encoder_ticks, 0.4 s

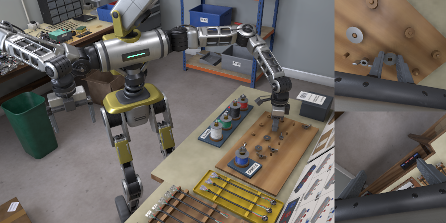R joints -13 127 21 118 -56 78 -145, 352 -305 291, 0 0 -100, 0 100 0, 110. L joints 93 71 -120 78 -83 63 -126, 421 499 33, 0 0 -100, -76 65 0, 27. Torso joints 420. Base. Camera 1229 -304 868, -77 29 -56, 39 92 -7
1897,3495,2290,3386,1415,2932,400,110,3105,2861,680,2934,1104,2769,618,27,420,0,0,2048

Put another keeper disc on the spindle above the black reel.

1898,3494,2289,3386,1415,2932,400,110,3188,2996,702,3150,1010,2865,720,0,420,0,0,2048
